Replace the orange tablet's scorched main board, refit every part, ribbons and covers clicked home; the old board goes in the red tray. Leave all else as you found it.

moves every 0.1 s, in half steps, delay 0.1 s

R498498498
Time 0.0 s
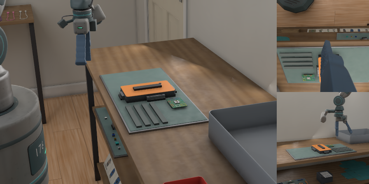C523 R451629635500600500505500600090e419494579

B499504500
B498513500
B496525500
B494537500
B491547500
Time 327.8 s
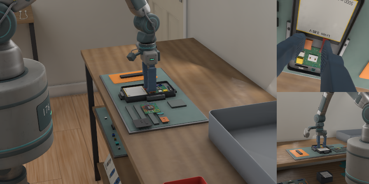C523 R505667660500600499475501597037e459523636

R499472472501480504500
R502478448501462510500
R509486429500446516500
R510494419500436518500
R511498415498432520500
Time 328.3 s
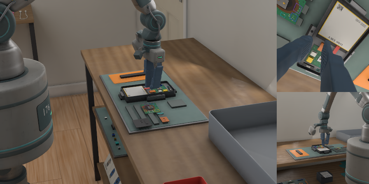C523 R506662648491600499445496584023e460520629

R509498414494430519500
R509498414490430517500
R509498412488430515500
R509496412486430514500
R511496413484430512500
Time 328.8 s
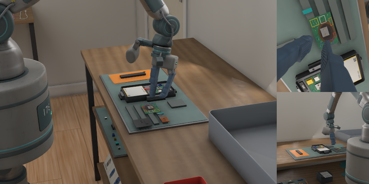C523 R509663625481597482407487533023e466524621

R510498417483432510500
R510500423483436508500
R508510438485448506500
R503520458490462503500
R501522478494480499500
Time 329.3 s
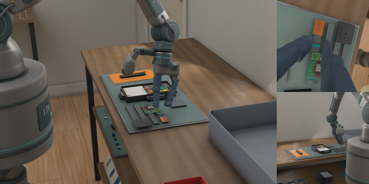C523 R512663606487592462403480484023e468525618

R499516492
R498508498498500500500
hold
hold
R498498500
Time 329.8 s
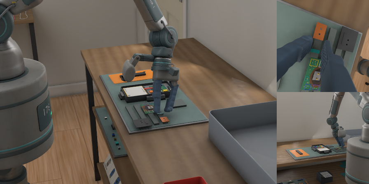C523 R512667604490590459405479476023e470528618

hold
R498506498
R498514498
R498512498
R498506500
hold
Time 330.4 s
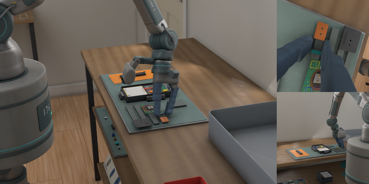C523 R512670604490590458405479476023e471530619

hold
hold
R498498498500502500496
hold
hold
hold
